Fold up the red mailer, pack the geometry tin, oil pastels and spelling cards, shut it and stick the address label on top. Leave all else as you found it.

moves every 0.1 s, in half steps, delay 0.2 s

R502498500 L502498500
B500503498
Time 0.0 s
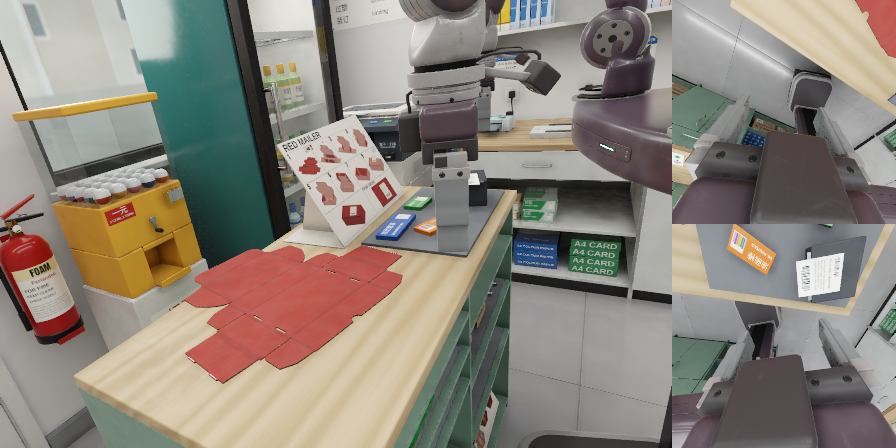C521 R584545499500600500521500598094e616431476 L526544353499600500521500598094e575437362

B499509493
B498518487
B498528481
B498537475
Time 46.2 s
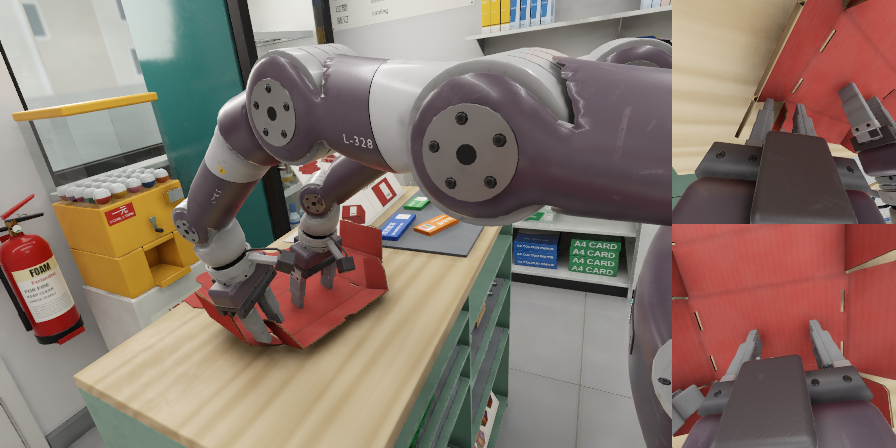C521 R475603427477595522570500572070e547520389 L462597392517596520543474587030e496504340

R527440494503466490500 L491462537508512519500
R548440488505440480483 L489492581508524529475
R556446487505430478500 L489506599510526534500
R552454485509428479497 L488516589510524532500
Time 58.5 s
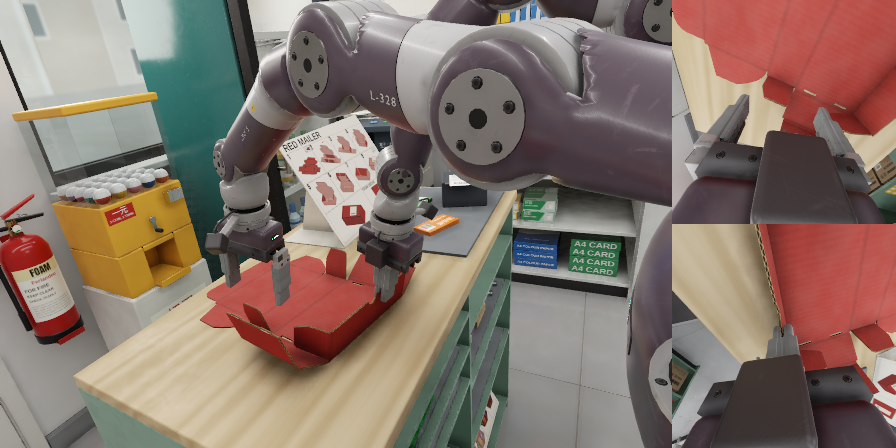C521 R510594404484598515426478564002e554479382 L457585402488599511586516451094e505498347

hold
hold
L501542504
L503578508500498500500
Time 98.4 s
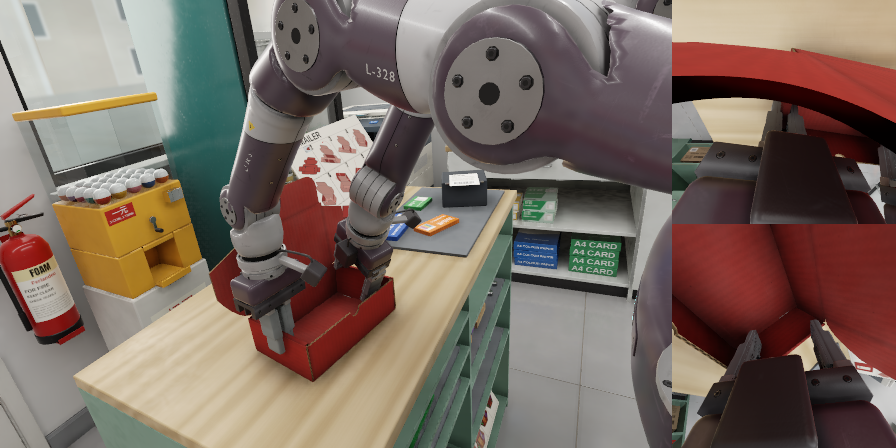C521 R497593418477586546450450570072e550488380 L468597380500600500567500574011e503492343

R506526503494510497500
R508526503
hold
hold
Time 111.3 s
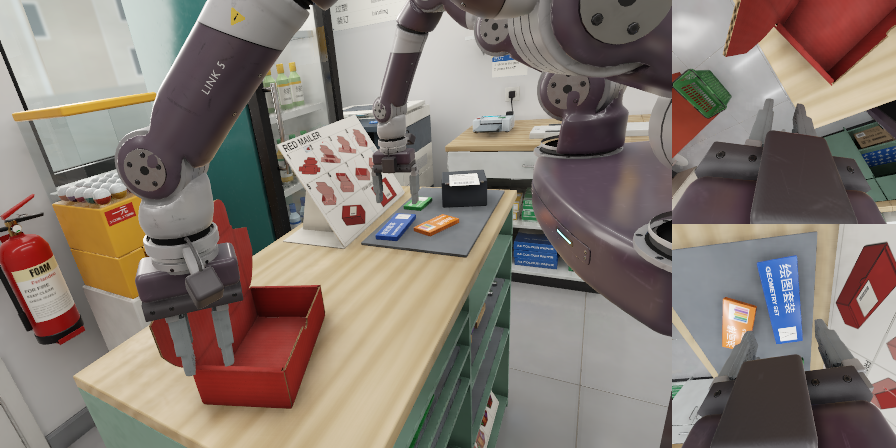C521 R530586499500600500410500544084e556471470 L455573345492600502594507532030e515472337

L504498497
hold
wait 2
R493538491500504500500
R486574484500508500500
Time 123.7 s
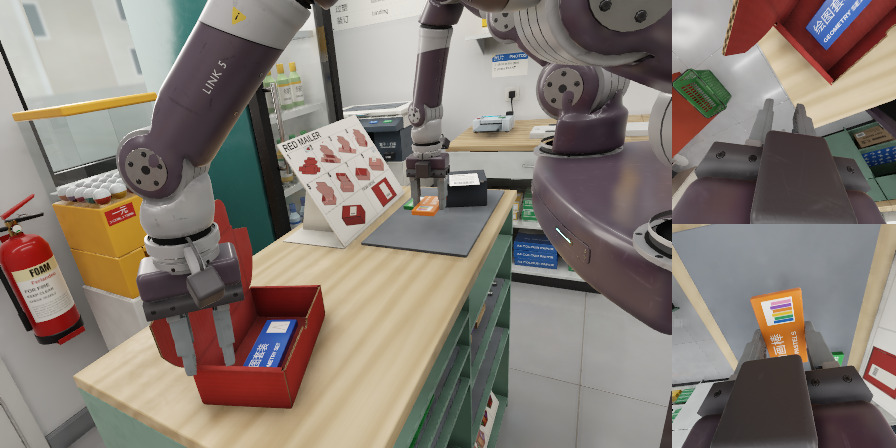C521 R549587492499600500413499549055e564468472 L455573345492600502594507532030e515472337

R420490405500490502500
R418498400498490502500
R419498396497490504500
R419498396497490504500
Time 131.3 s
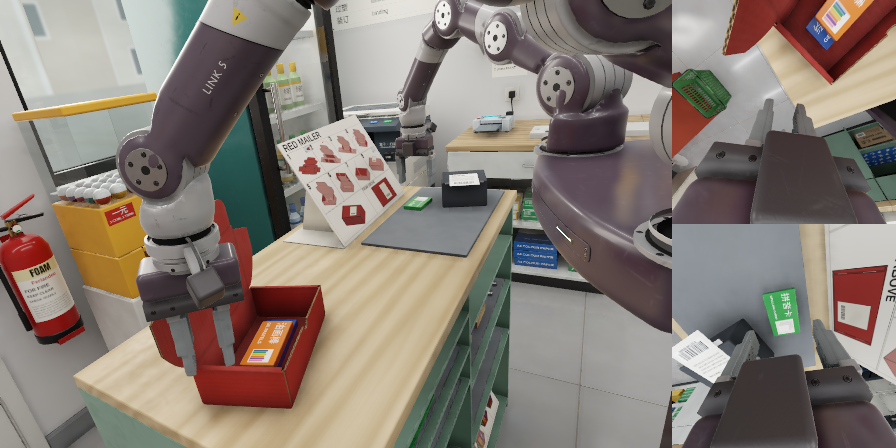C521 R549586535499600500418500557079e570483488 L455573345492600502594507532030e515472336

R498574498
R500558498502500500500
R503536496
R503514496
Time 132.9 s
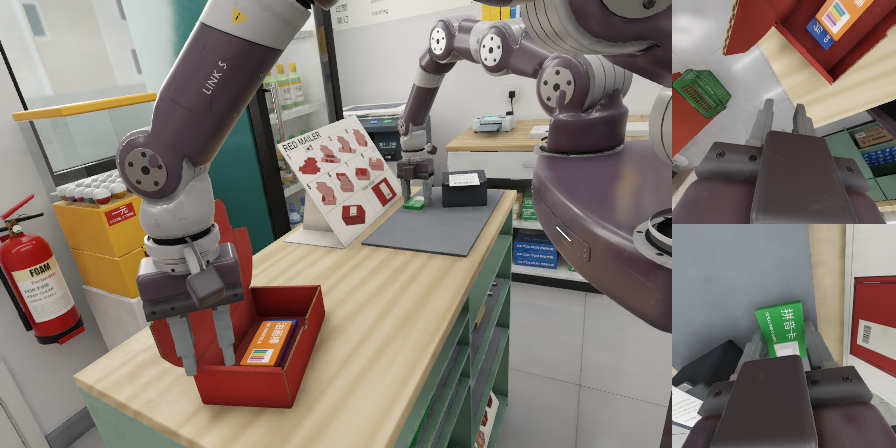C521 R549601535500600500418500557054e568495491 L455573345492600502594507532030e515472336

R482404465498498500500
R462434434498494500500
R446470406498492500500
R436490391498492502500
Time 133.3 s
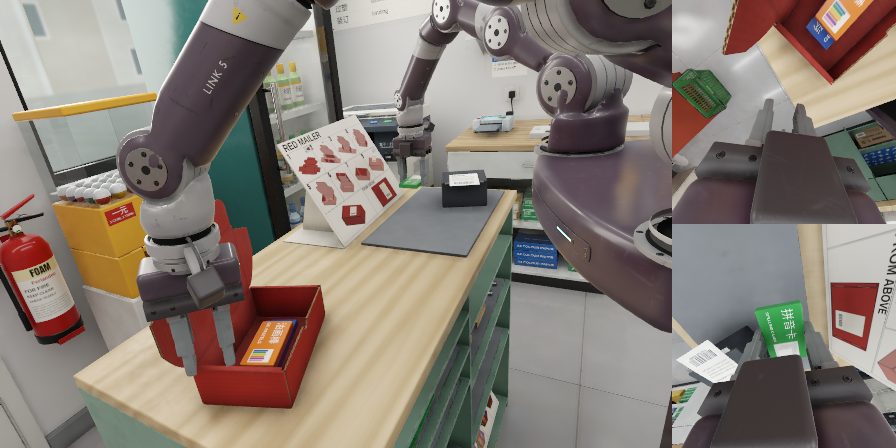C521 R545583530499600501417499556054e569480485 L455573345492600502594507532030e515472336

R434496386498490502500
R436496387500490502500
R437496385500490502500
R435496384498490502500
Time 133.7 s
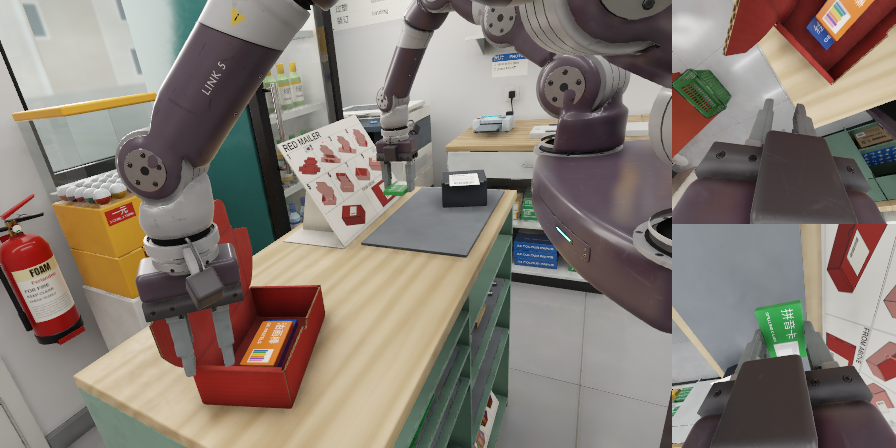C521 R532581507499600501414499551054e561471473 L455573345492600502594507532030e515472336

R435498384498490502500
R435498384498490502500
R435498384498490502500
R435498384498490502500
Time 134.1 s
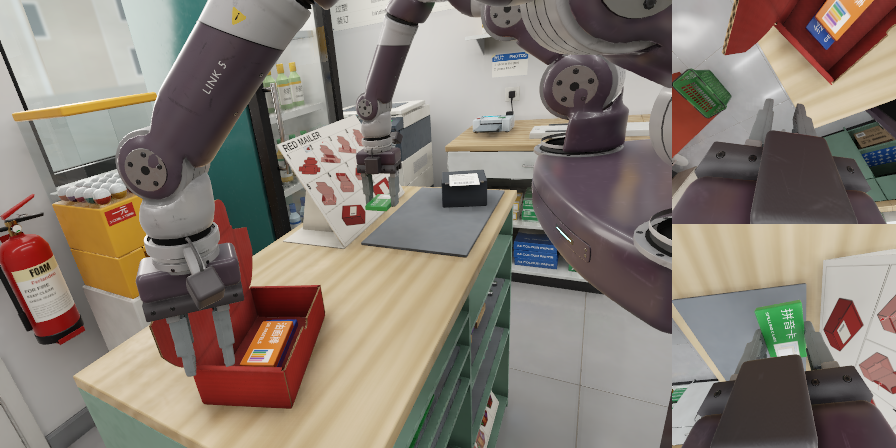C521 R518581482499600501410498544054e552467460 L455573345492600502594507532030e515472337

R435498384500490502500
R436498387500490502500
R434498386498490502500
R435498384498490502500
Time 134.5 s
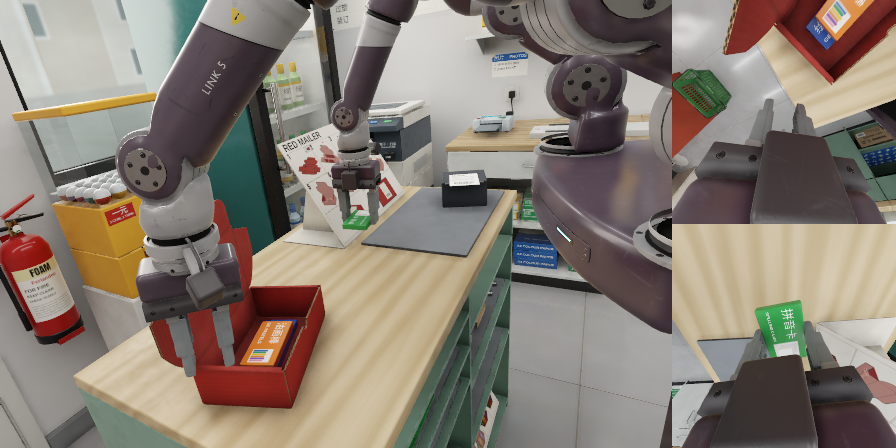C521 R503581458498600502407498538054e543467445 L455573345492600502594507532030e515472337

R435498384498490502500
R434498386497490504500
R436498387497490504500
R434498386500490502500
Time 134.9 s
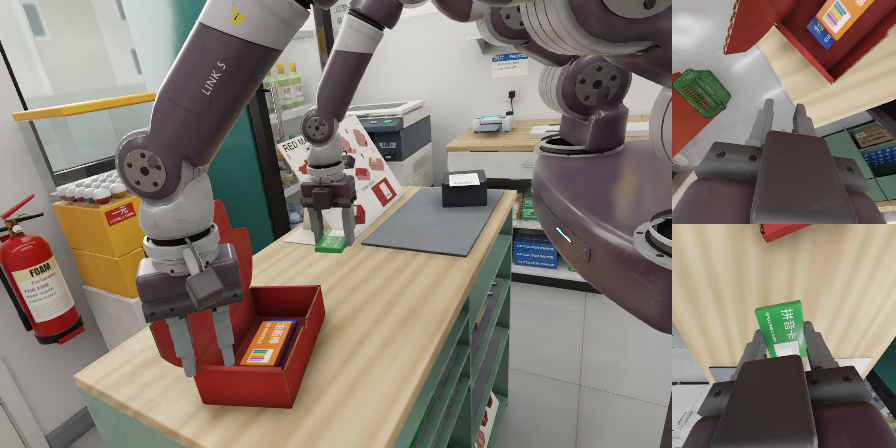C521 R489581434498600502405497531054e536470430 L455573345492600502594507532030e515472336

R434498386500490502500
R434500386498490502500
R436500389497490504500
R441506395497490508500
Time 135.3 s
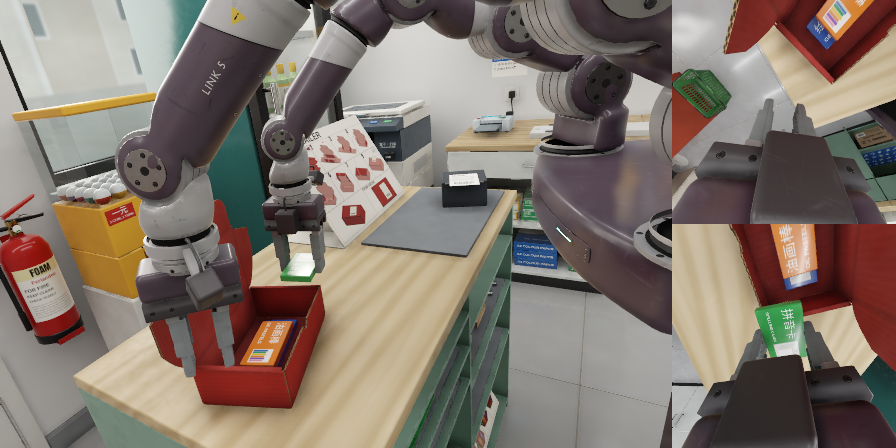C521 R474580410497600502403497524054e530478416 L455573345492600502594507532030e515472337

R447518410497492510500
R465550443499496504500
R483576476500498498500
R493570495
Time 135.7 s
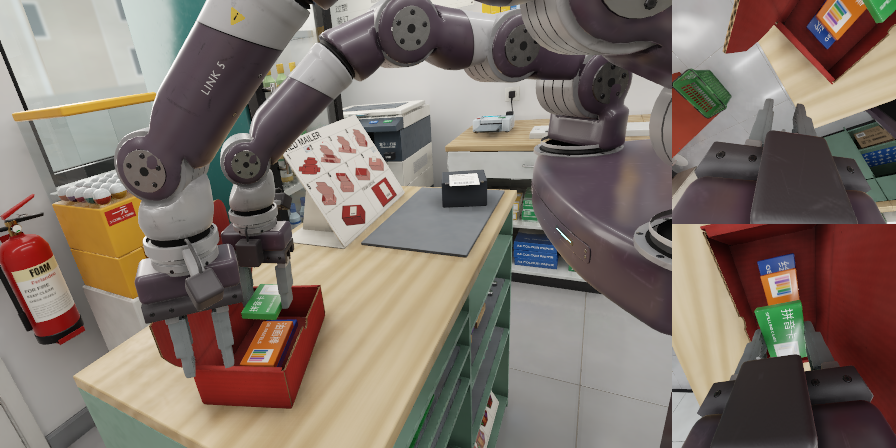C521 R462584389494600501402494518054e525491404 L455573344491600502594507532030e515472336

R498548502
R502522502500500500500
hold
R504498501
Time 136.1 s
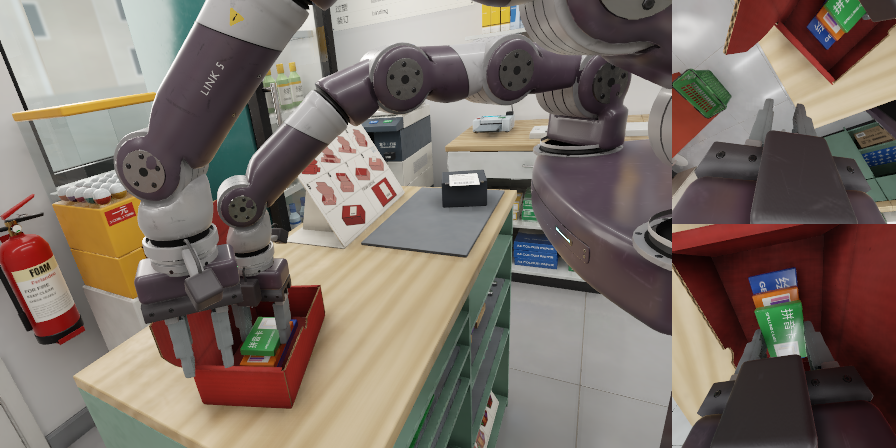C521 R460597387496600501402495517054e522506402 L455573345492600502594507532030e515472336

hold
hold
hold
R503498504
R505498507
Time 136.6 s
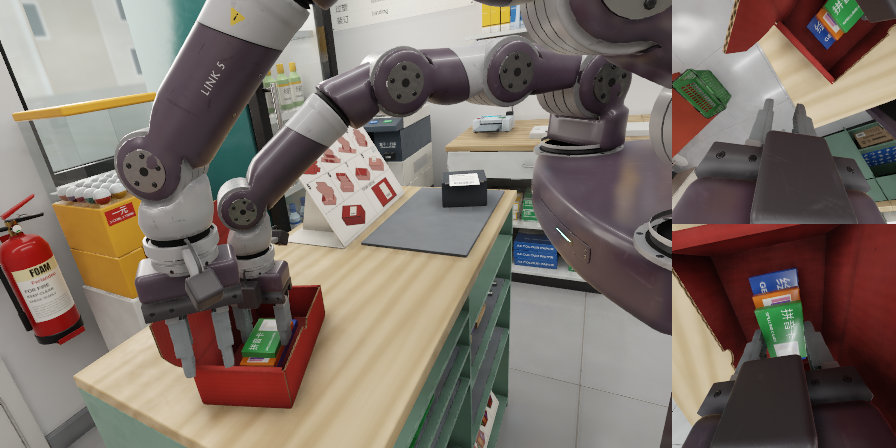C521 R460597387496600501402496517054e522507402 L455573345492600502594507532030e515472336

hold
hold
hold
R502498500500500500512 L476498499509528507512
R502490500500500502514 L448498499518556515525
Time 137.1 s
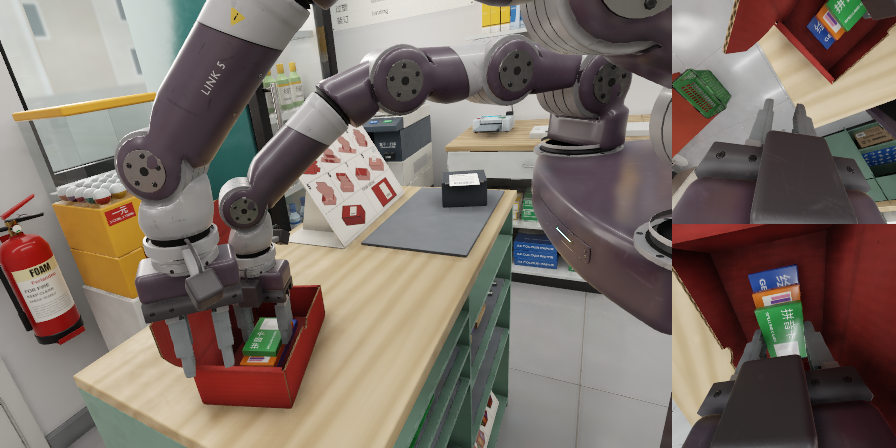C521 R460597388496600501402496517054e522506402 L455573345492600502594507532030e515472336

R504446501497500504500 L436498499520564517500
R507404505496502503500 L435500505518560517500
R516402532496512501500 L439504518513540512500
R524424564498526500493 L446508529507520507500
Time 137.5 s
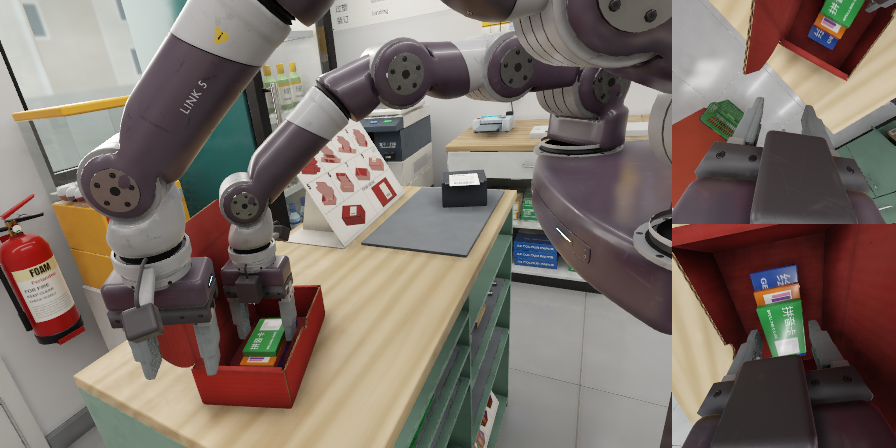C521 R461593388494600500402494517068e523502402 L446573344487598515599513502055e512477332

R530450593501538496500 L467506524
R534466611501544492496
R535474618499546496500
R529476613498538502500
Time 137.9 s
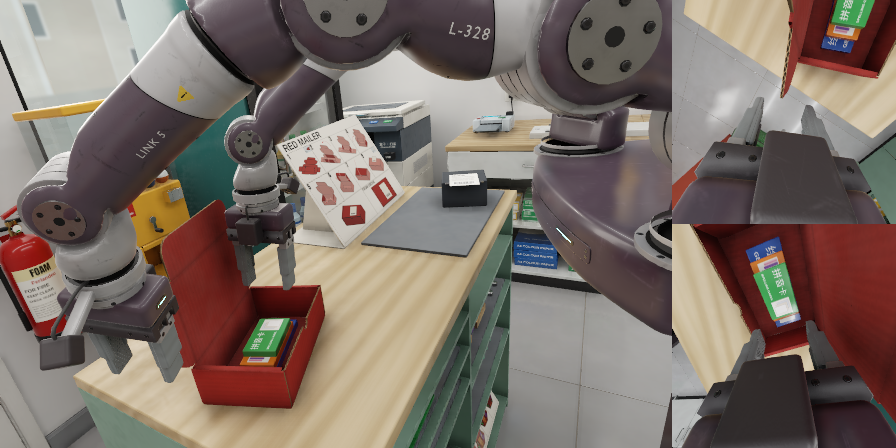C521 R464576400494600499406494534061e527484410 L435574348486596524597518483055e506488332

R505482600495508509500
R474488585491474519500
R452494570489448525500
R440500557489438525500
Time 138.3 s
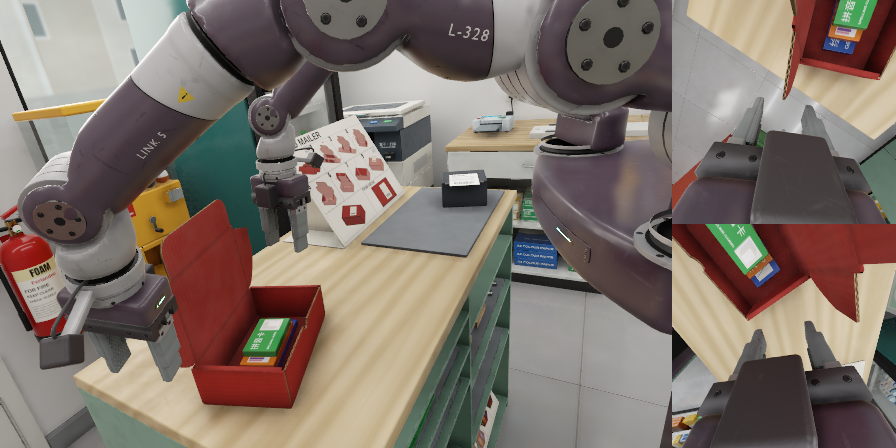C521 R469572423492600498416494554057e531476423 L434574348485596524597519484055e506488331

R433506531493454519500
R437510506497478510500
R458508494499492504500
R482502496499496504500
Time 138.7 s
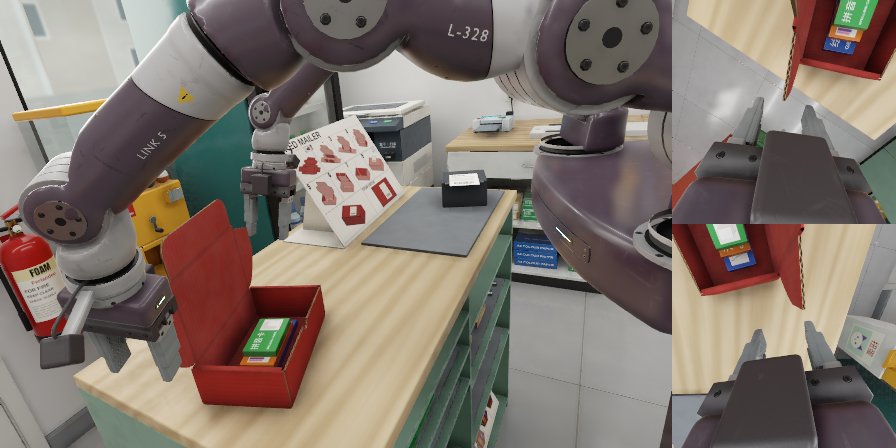C521 R456572435479597484404483520057e528483434 L434574349485596524597519484055e506488331

R496498497
hold
hold
hold
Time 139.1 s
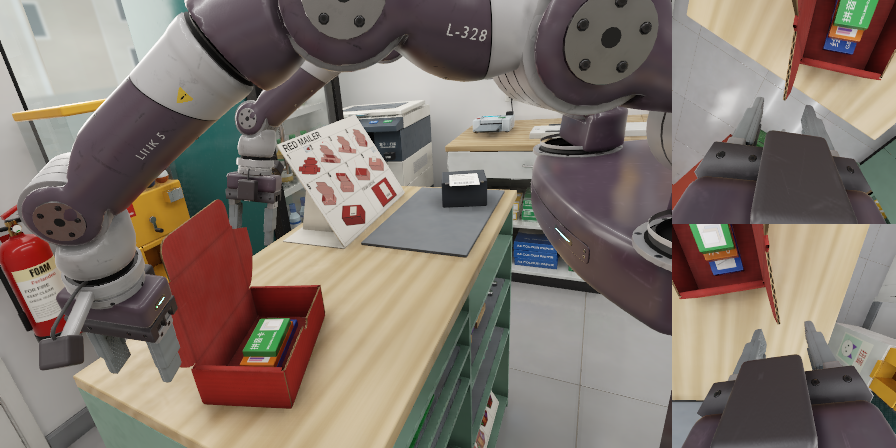C521 R450573434478596483403481516057e525489434 L434574348485596524597519483055e506488332

hold
hold
L504498503
R502498498
R502498498 L502496502
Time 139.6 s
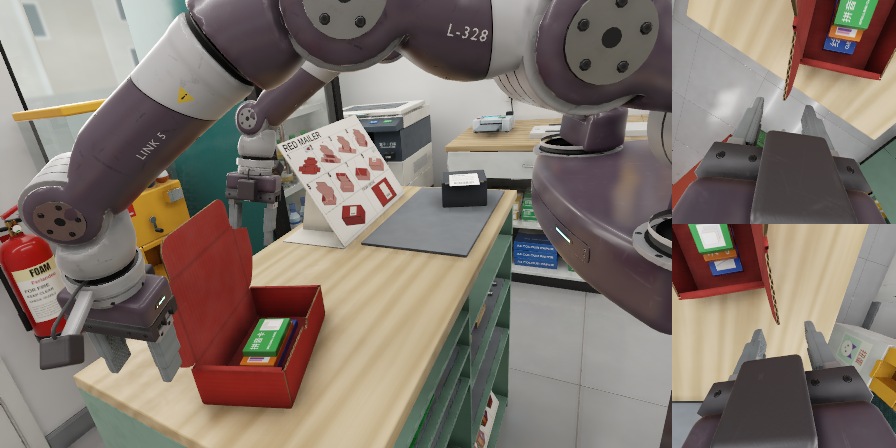C521 R450573434478596483403481516057e525489434 L434574348485596524597519483055e506488332

hold
hold
hold
R505496478500504502500 L505498521500502502500
R506496456501506504500 L508498543501504504500
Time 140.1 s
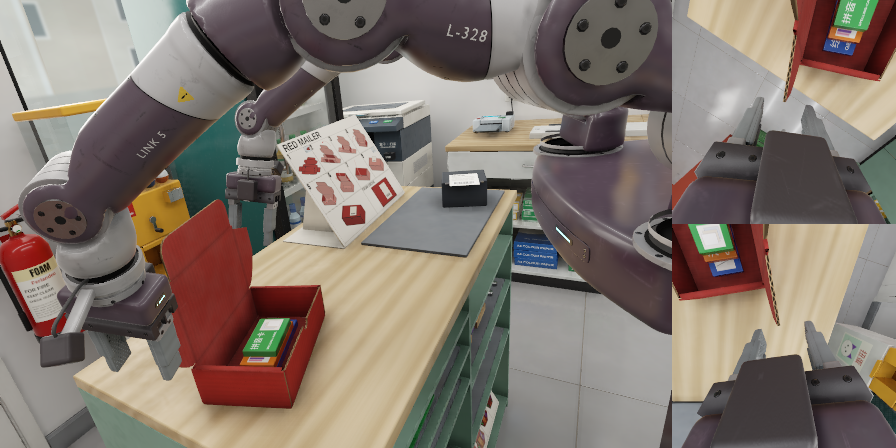C521 R450573434478596483403481516057e525490434 L434574349485596524597519483055e506488332

R501498446 L511498556
R499498443500500500485 L515496554500502500486
R515498462497500492500 L528498530499500494500
R535500482498500488474 L540500505497500490478
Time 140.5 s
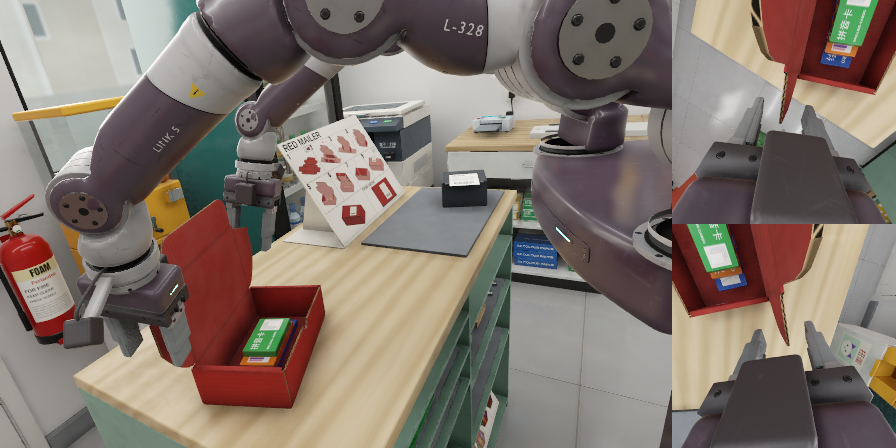C521 R450573426476596484404479519057e525487429 L435574357484596525596521482055e507487336

R533500492498500498500 L534498499500500498500
R523498495501500510490 L522498499503500508490
R508496499 L508496499
R498496502502500502495 L498496500500500502491
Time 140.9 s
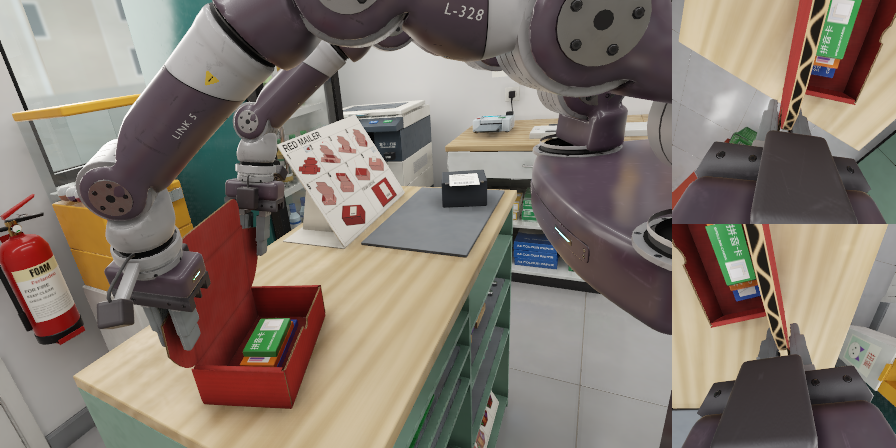C521 R454573421480596483403483519019e527484427 L441575360487596524597517482020e509483338

R492498503 L490498501
R494500503 L492498501
hold
R502496502
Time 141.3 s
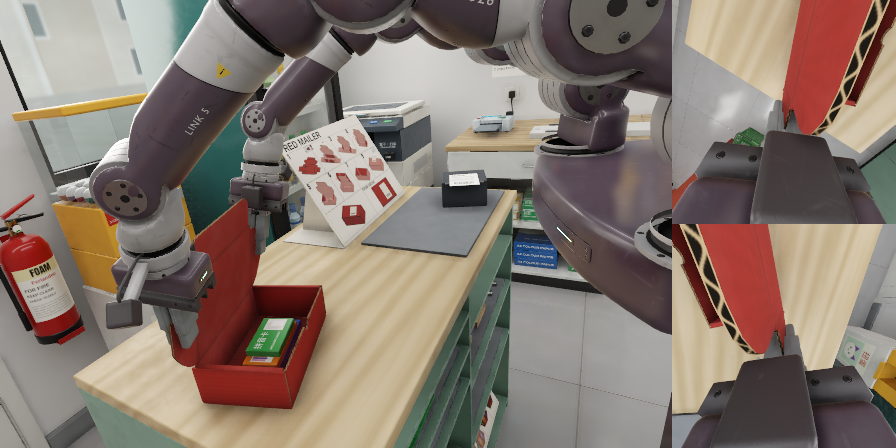C521 R454573420477596483404480519006e527483426 L441574360484596525596521482006e509482338

hold
hold
R500500500496524503500 L504500501504474501500
R498500498489548505500 L506502501510448499500
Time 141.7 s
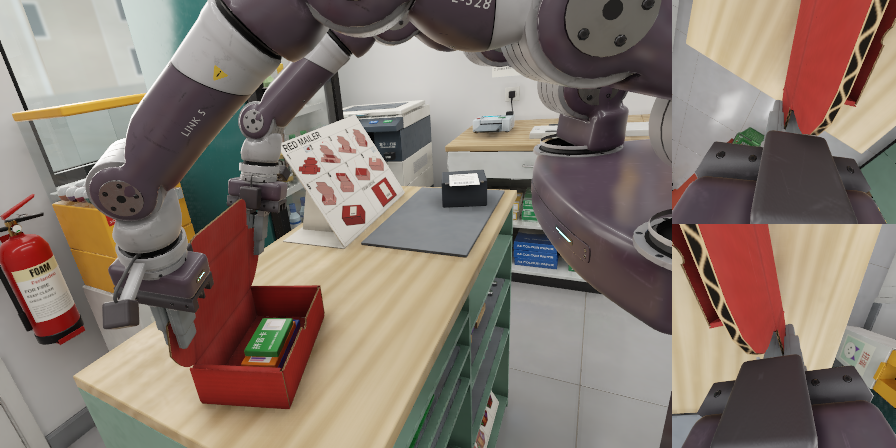C521 R454573420477596483404480519006e527483426 L441574360484596525596521482006e509482338

R501500494487558504500 L510500501512440498500
R501498492488558502500 L510500503512440498500
R497500492488556502500 L507500505512438498500
R495502489488556502500 L507502507512438498500
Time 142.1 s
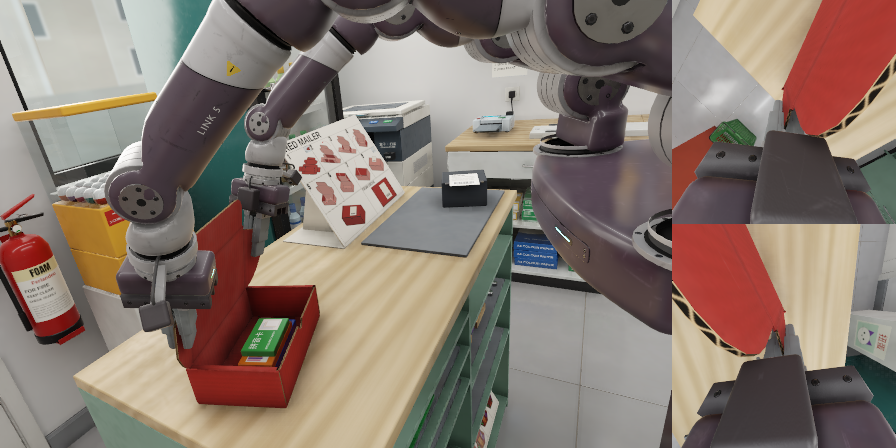C521 R453574420470594485414480547006e528481426 L441575360477594524597520513006e511479338

R496500487488558502500 L505502509512438498500
R496500487488558502500 L505502511512438498500
R494498485488556502500 L504500513512438498500
R492498485487556504500 L502500514512440498500
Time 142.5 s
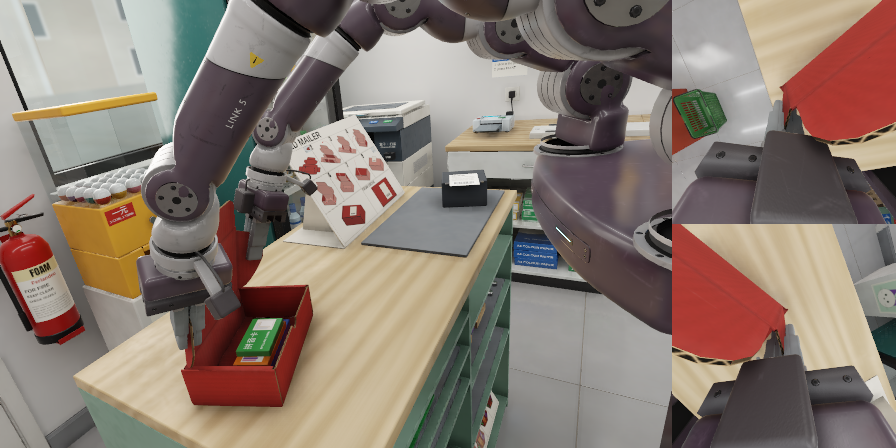C521 R452574418464593491442486580006e529480423 L442575361468593520580515557006e514476340

R490500485487556506500 L500502514512440500500
R490500483487556508500 L500504514512438502500
R490500483487554510500 L500502514513440506500
R490500483486552514500 L500502514515442510500
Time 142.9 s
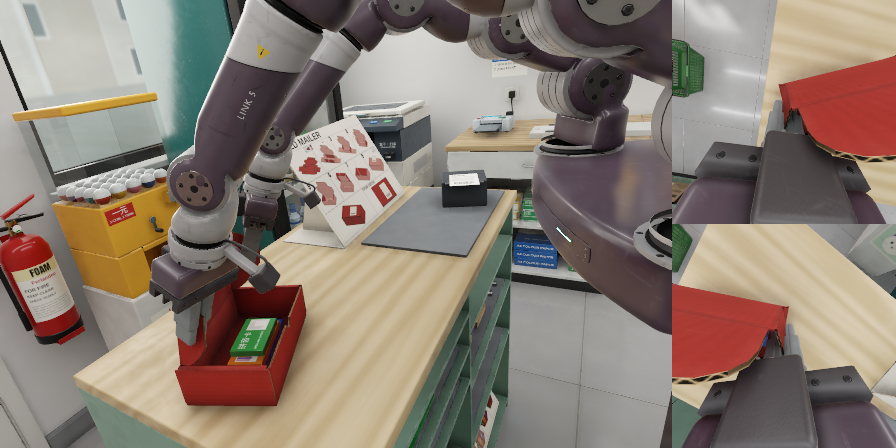C521 R450575415460591499482493598006e529480418 L442575364461591512545507589006e515475344

R497504490491538521500 L501504510512452516500
R505508493496522528500 L505508509510468519500
R511510491498512528500 L510508503507480523500
R513510492498506528500 L514510500505488525500
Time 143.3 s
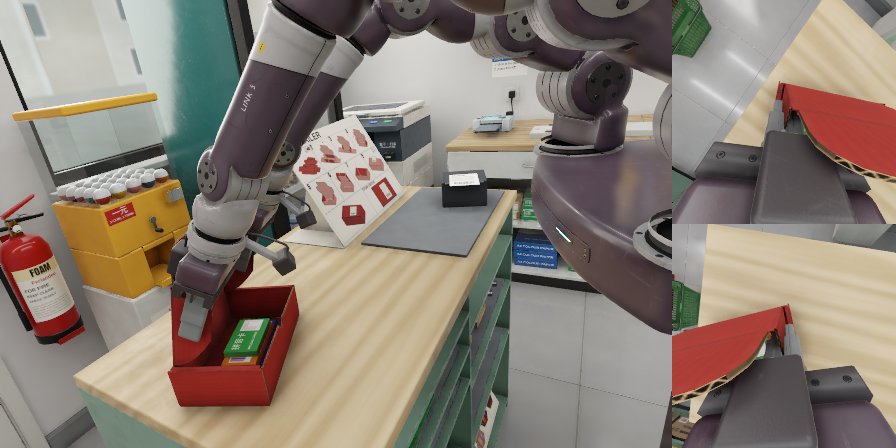C521 R448575413452587508520502598006e529481414 L442576367452587505505498600006e517476349

R513510494501502526500 L514510500503496527500
R513512496503500525500 L514510500501498526500
R513512496503498523500 L510510501501498526500
R510512497503498523500e534538503 L508512501500500528500e548560490
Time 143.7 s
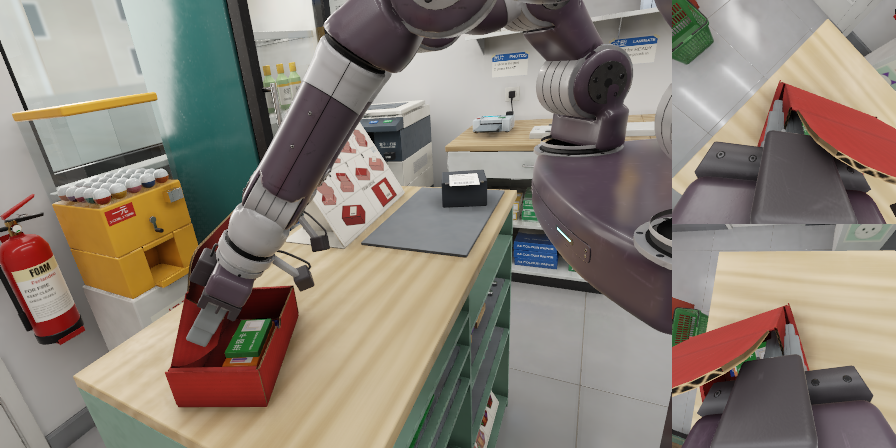C521 R450578412436576511525507596006e539489413 L444579367437577505497492600006e529486347

R510512497503498523500e506510499 L508510501500500528500e522534499
R510512497501498520500 L508510503503500527500e505520505
R508508497500498514500e512518500 L505506505502500518500e499512506
R508502497501498506500 L503502504501500510500
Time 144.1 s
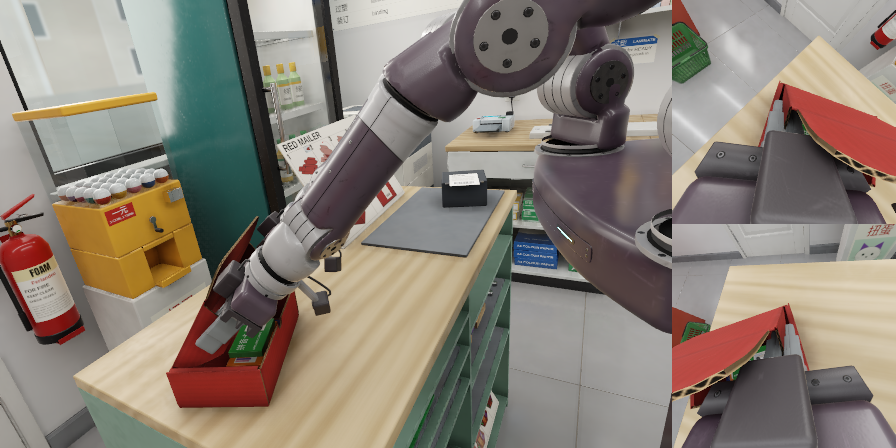C521 R451581412423563512523510597006e547498413 L446582367424565505499490600006e539498345

R504500497 L499498504499500504500e491500505
R503500494500498500500
hold
hold
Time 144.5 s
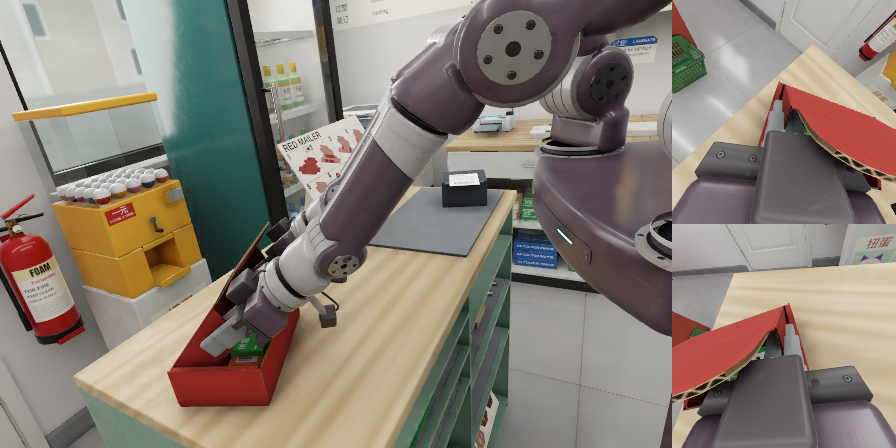C521 R452582412419557513523511597006e548501413 L447583367419558506499488599006e540500345

L499498496498500502510
L503494490498500502509e496494497
L528476488
L558456492
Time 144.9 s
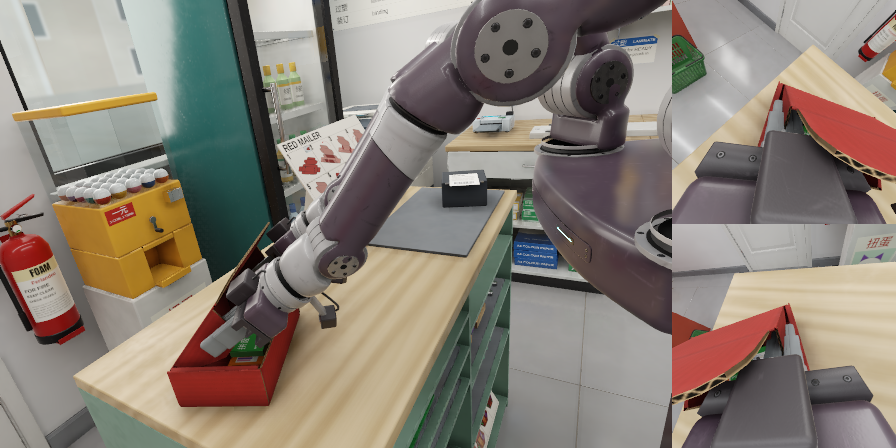C521 R452582412419557513523511597006e548501413 L447583366419558506500489599008e540499345

L573448494
L568448487496500499500
L531466450471502490500
L491484416448504479493
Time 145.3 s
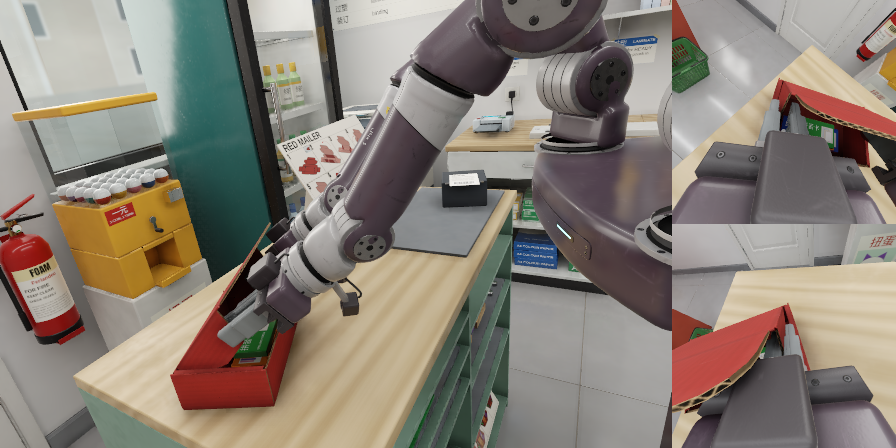C521 R452582411419558511521511597006e548501413 L458576364418558506500489599016e546489343

L478486426454510468500
L482478455471514462500
L486472470479516461493
L490476483484516468500
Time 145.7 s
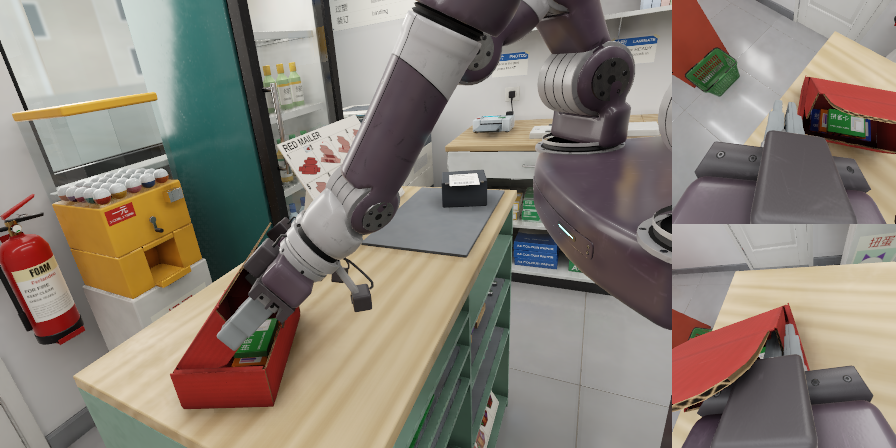C521 R453582411419558512522511597006e548501413 L459571352427568494506515599007e543477341

L493482493489514474500
L494484499491514479500
L496486499490514481500
L496488497492514481500
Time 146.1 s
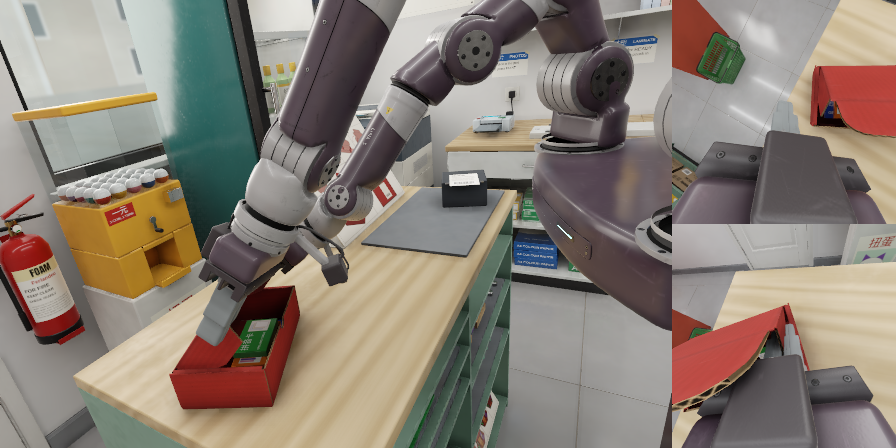C521 R453582411419557512522511597006e548501413 L456566348444583494522522595000e531463341

L496484503492522481500
L492480513492532481500
L491478519492536481500
L491478523490542481500
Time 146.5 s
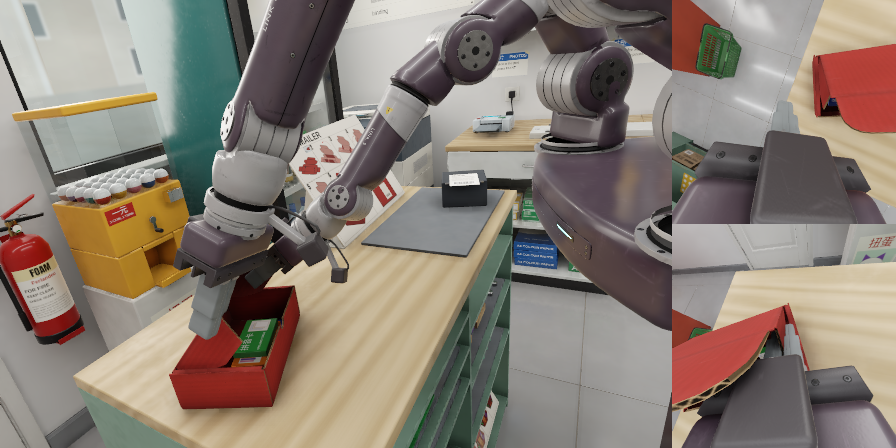C521 R452582411419557512522511597006e548500413 L455563348455589495538524589000e526459341

L486478532489556478500
L480476546485572476500
L476488557484574482500
L475504567485566490500
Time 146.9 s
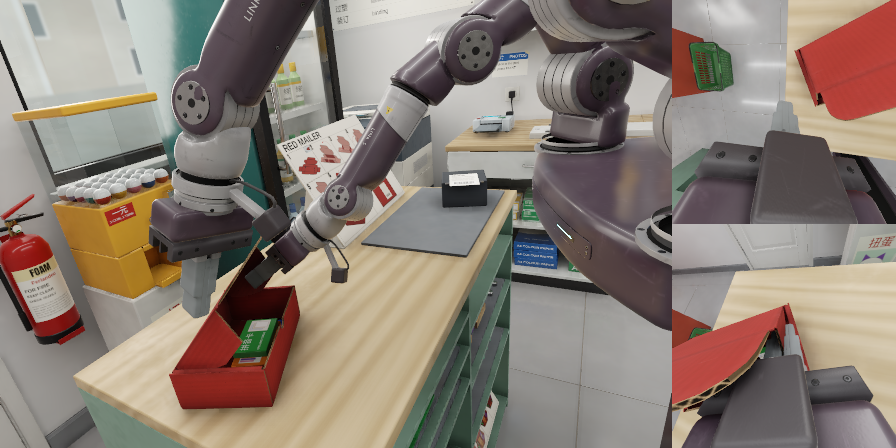C521 R453582411419557512522511597006e548501413 L452558353468595500568523570000e524460341

L469522579486566496500
L468532591486568500500
L478536588488556502500
L496534574492540501500
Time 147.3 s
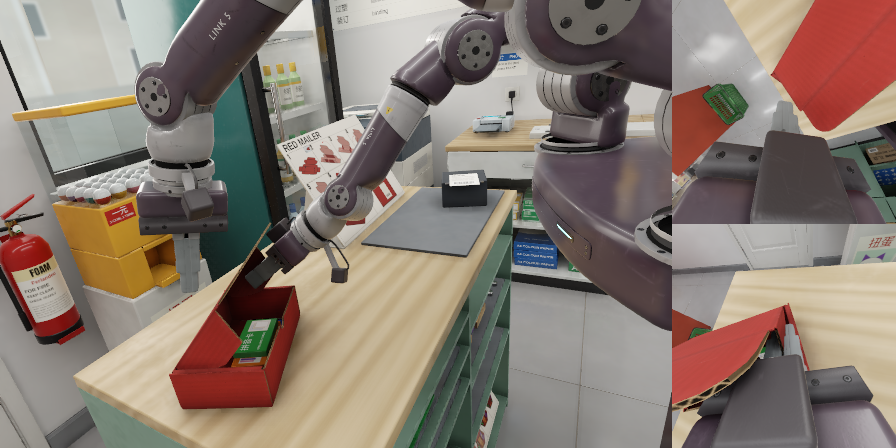C521 R453582411419557512522511597006e548500413 L446559368479598502595520523000e517470348

L514532558496524497500
L527528542499508496500
L525520526501502496500
L513508512500500498500
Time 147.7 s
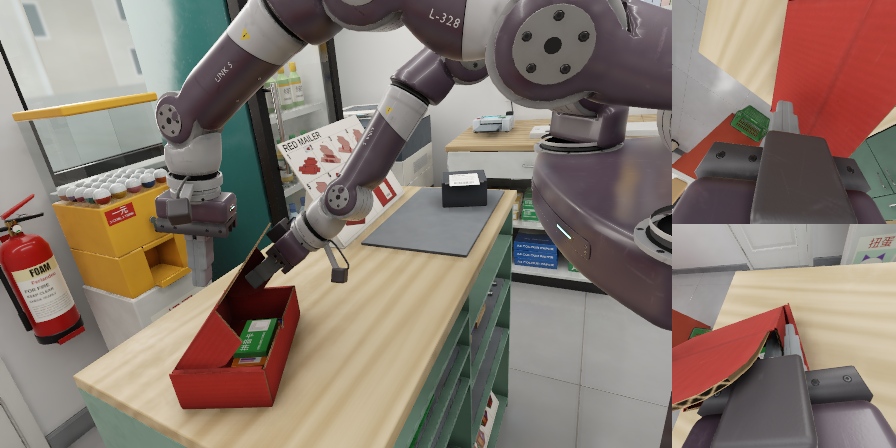C521 R453582411419557512522511597006e548500413 L444567384481598502598519490000e514481357

L506502503
hold
L502498500
hold
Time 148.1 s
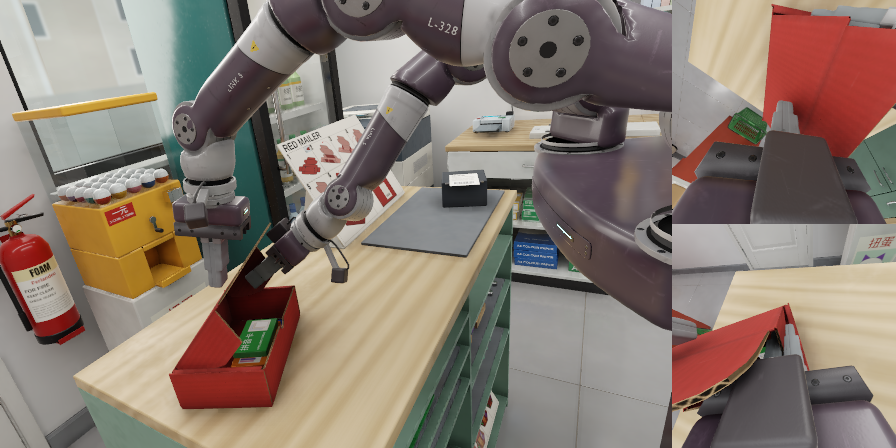C521 R453582411419557512522511597006e548500413 L447570388483598502598517489000e514483360

R500500502500500500510
R501500508500500500509
R507496511
R532476504
R559458496e538448501 Le498506500
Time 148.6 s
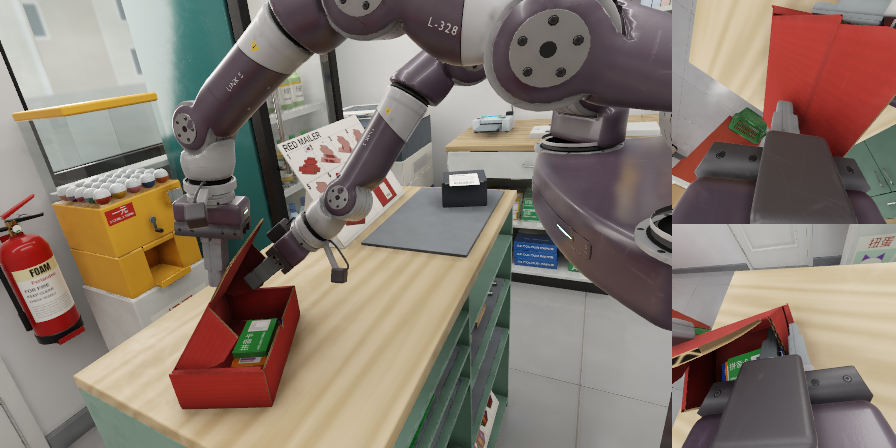C521 R452582412419558512522510597015e548501413 L447570388483598502598517489000e514483360

R572446491e541430497 Le498508500
R571448497504500499500e536428499 Le498508500
R542464546526498483500e501430506 Le498506500
R511482596551496466492 L502500500
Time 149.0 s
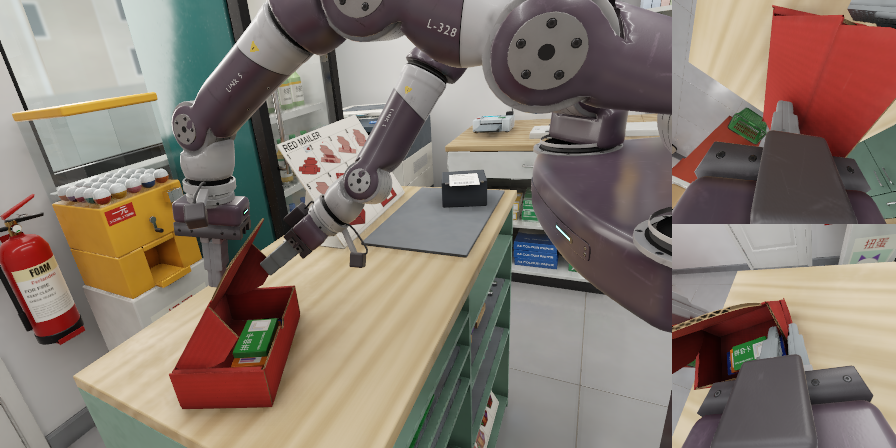C521 R463575412419557511521511597015e556491413 L447570388483598502598517489000e514483360

R497488584542492461500 L506508503504500497500
R495484540519488464500 L514516504509500491500
R494478513506486469500 L520518503513500490500
R495474509502486470500 L522518503514502488500
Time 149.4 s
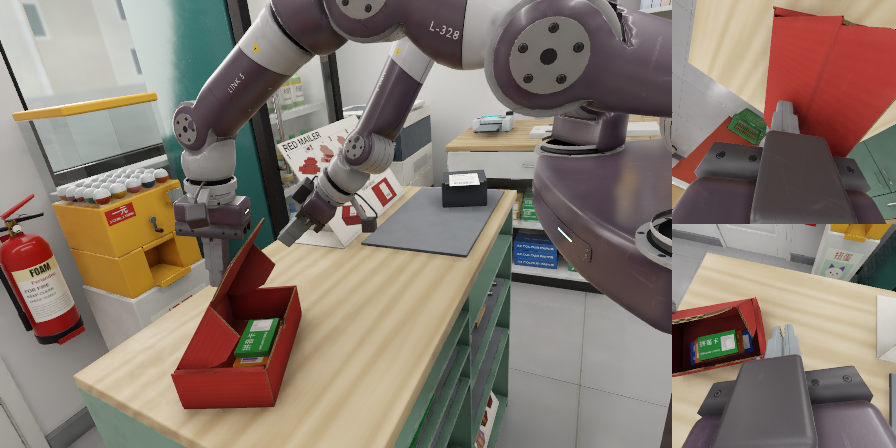C521 R468570425430567524517483597005e552478416 L448570388484599503598517490000e514483359

R491478507504484470495e454456512 L520520503514502488500e493512493
R485484506506480473500e458472509 L518524502513500490500e493512495
R481488504507478477500 L518528500515500492500
R481488504507476477500 L516528500515502494500
